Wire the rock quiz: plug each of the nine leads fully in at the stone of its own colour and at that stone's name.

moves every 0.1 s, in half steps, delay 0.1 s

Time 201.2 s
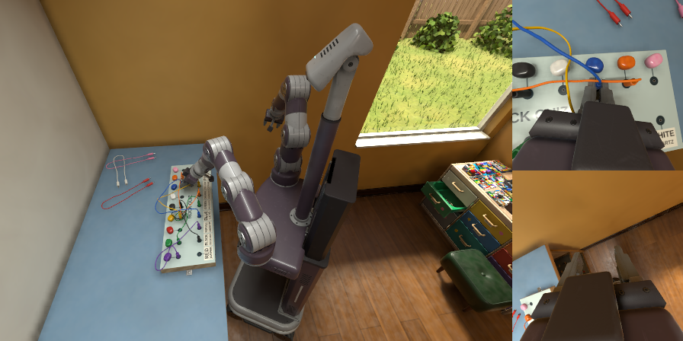C545 R533697539493583555599513492060e543602456 L418745465437577507511500599011e476647422

L506514498
hold
hold
L506506498
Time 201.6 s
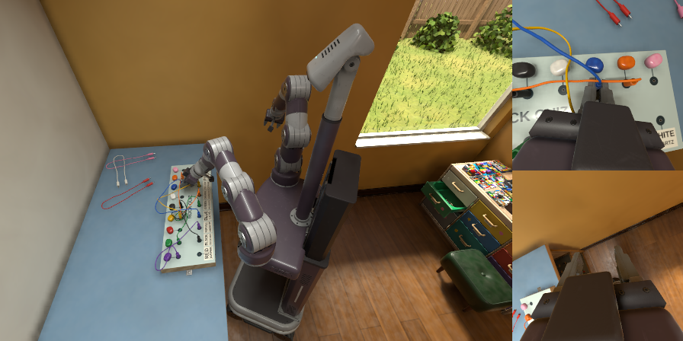C545 R533697539493583555599513492060e543602456 L418745465436577507510500599011e476648422

L506498498
hold
hold
hold
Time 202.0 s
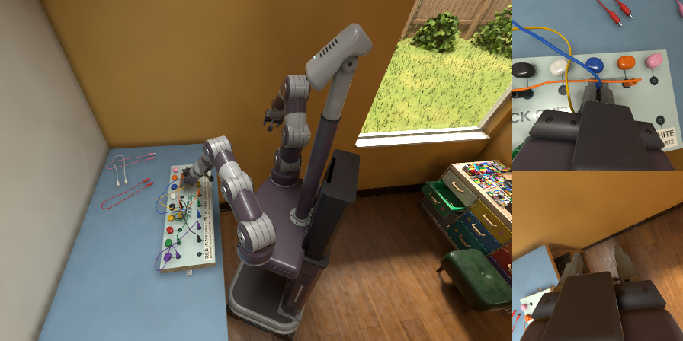C545 R533697539493583555599513492060e543602456 L418745465437578507511500599011e476647422

L506498498500500498514
hold
L504496498
hold
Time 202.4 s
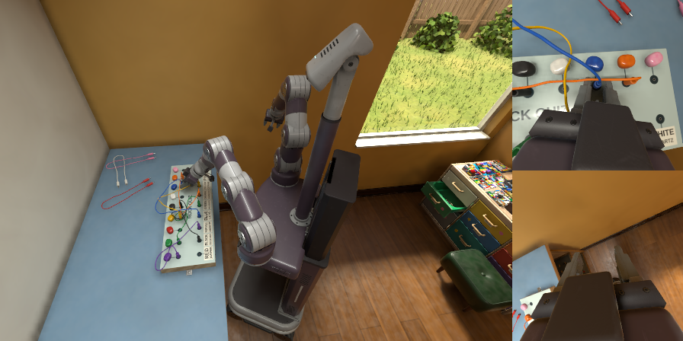C545 R533697539493583555599513492060e543602456 L418745465438578506511500599025e476647422

hold
hold
hold
L516474497
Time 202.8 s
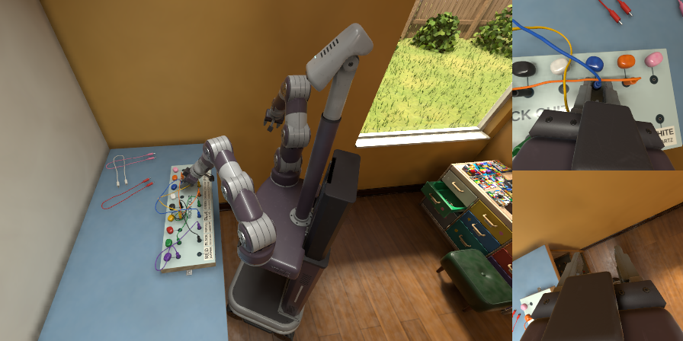C545 R533697539493583555599513492060e543602456 L418745465438578506511500599025e476647422

L530448494
L533418491502498500500
L522404480502492500500
L494416454500484500500
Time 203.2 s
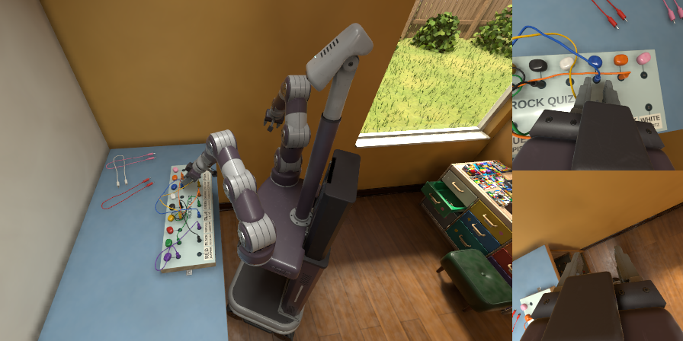C545 R533697539493583555599513492060e543602456 L424730463438578506509499600025e481634418

L466444425498478498500
L446472406498476498500
L440488401500474500500
L437496399500474500500
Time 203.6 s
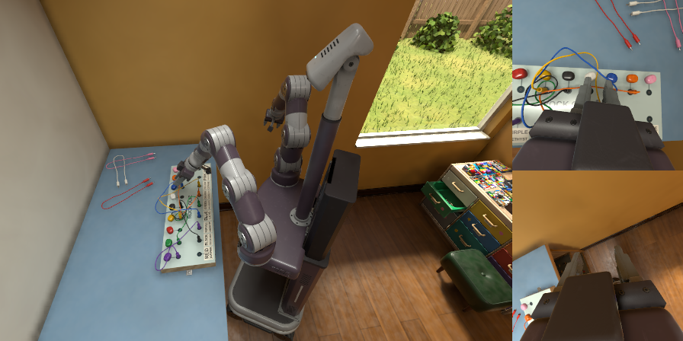C545 R533697539493583555599513492060e543602456 L414723446438579496493500600025e476627409

L437498399500476500500
L439496399498476502500
L439496399498476502500
L439496399500476500500
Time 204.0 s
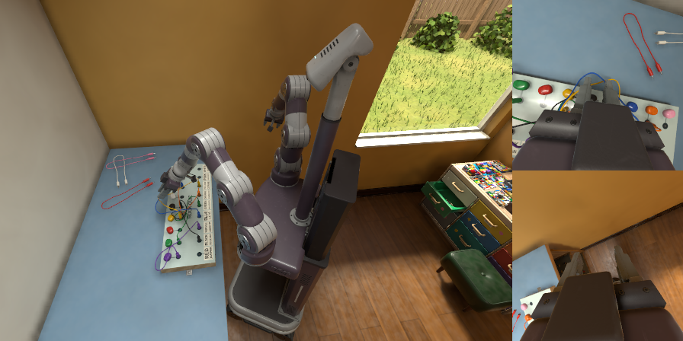C545 R533697539493583555599513492060e543602456 L401723425440578485476500597025e468626401

L440494401500476500500
L438494401500476500500
L438494401500476502500
L442494404500476502500
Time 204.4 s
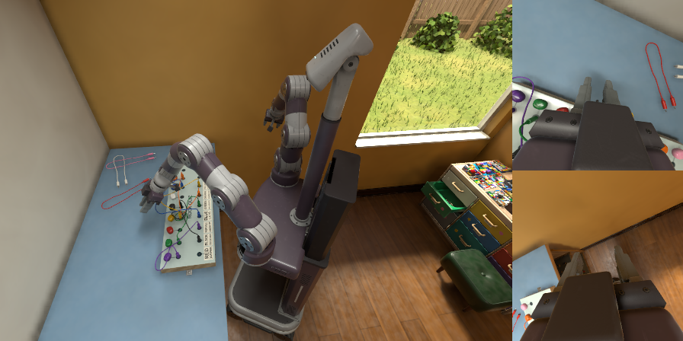C545 R533697539493583555599513492060e543602456 L388722405443579475460500591025e460626392

L446492410498478502500
L458492429498482500500
L470494450500488500500
L484496473
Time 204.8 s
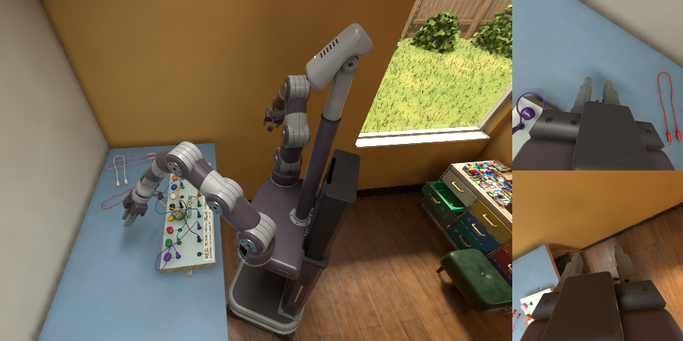C545 R533697539493583555599513492060e543602456 L379721390447579468448500585025e454628386

hold
hold
hold
hold
L522492474500492500500
